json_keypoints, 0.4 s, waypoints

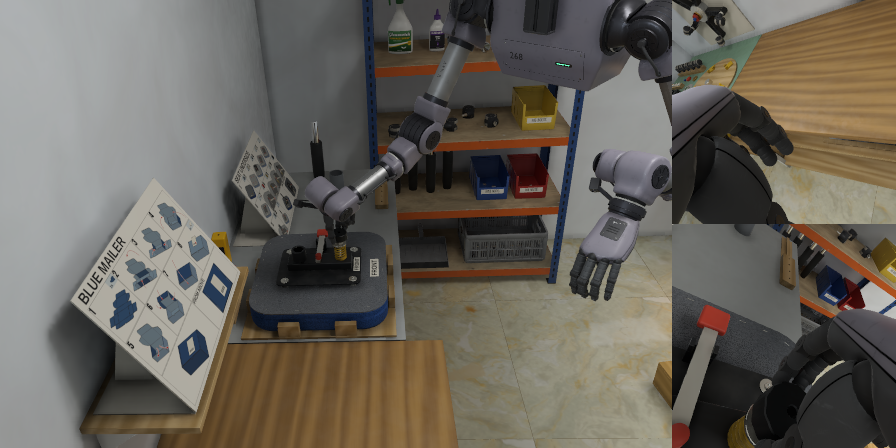R 392 -419 204, 0 0 -100, -90 -44 0, 43, tips 14 17 124, 23 74 125, 5 76 126, -12 42 56, -28 40 51. L 390 329 417, 0 0 -100, -100 0 0, 60, tips 15 -9 125, 24 -85 126, 5 -85 125, -14 -85 122, -36 -85 110. Base. Camera 1329 711 1143, -54 -66 -52, -74 67 -7
{"right": {"points": [392.2, -418.4, 323.7, 420.2, -404.8, 203.6, 363.6, -432.3, 203.8], "thumb": [13.9, 17.1, 124.3], "index": [22.9, 73.6, 125.1], "middle": [5.0, 76.4, 125.9], "ring": [-11.7, 42.4, 56.4], "little": [-27.6, 39.7, 50.8]}, "left": {"points": [389.8, 329.8, 536.7, 349.6, 329.5, 416.7, 429.9, 329.2, 416.7], "thumb": [15.3, -9.3, 124.5], "index": [23.9, -84.7, 125.7], "middle": [5.0, -84.7, 125.2], "ring": [-14.2, -84.8, 121.9], "little": [-36.0, -84.7, 109.5]}, "base": [0.0, 0.0, 0.000]}

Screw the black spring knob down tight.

{"right": {"points": [394.3, -416.2, 323.2, 409.3, -381.1, 203.2, 378.6, -451.4, 203.3], "thumb": [14.9, 10.8, 124.3], "index": [24.1, 80.6, 125.0], "middle": [5.0, 83.7, 125.6], "ring": [-11.7, 40.1, 62.9], "little": [-26.6, 37.4, 56.2]}, "left": {"points": [388.9, 330.0, 536.7, 349.4, 329.2, 416.5, 429.4, 330.1, 416.8], "thumb": [15.5, -8.6, 124.5], "index": [24.0, -84.5, 125.7], "middle": [5.0, -84.6, 125.2], "ring": [-14.1, -84.3, 121.8], "little": [-35.9, -84.7, 109.5]}, "base": [-0.2, -0.1, 0.000]}
